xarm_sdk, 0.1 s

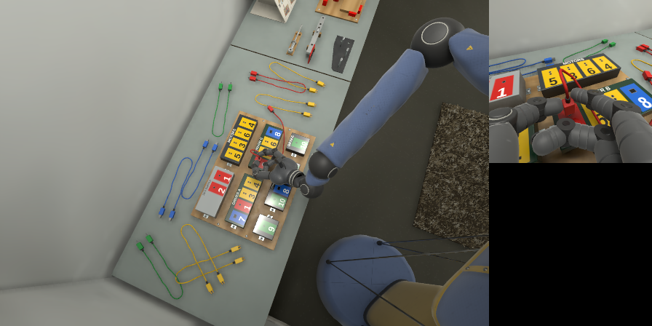R 778 178 934, 83 15 -53, 12 -99 -8, 0, tips 0 -21 166, 15 9 174, -15 -25 119. Base. Camera 486 414 2005, 28 -16 -95, -62 -79 -5
arm.set_servo_cartesian([777.6, 177.6, 933.9, -171.2, -57.2, -0.4])
arm.set_gripper_position(0)
arm.move_thumb(0.0, -21.1, 165.5)
arm.move_index(15.2, 8.9, 173.7)
arm.move_middle(-15.2, -25.2, 118.9)
base.move(0.0, 0.0, 0.0)

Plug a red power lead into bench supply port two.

arm.set_servo_cartesian([777.4, 178.2, 932.7, -171.8, -57.5, 1.1])
arm.move_thumb(0.0, -17.9, 164.3)
arm.move_index(15.2, 2.3, 170.7)
arm.move_middle(-15.2, -25.6, 119.4)
base.move(-0.1, 0.0, 0.0)
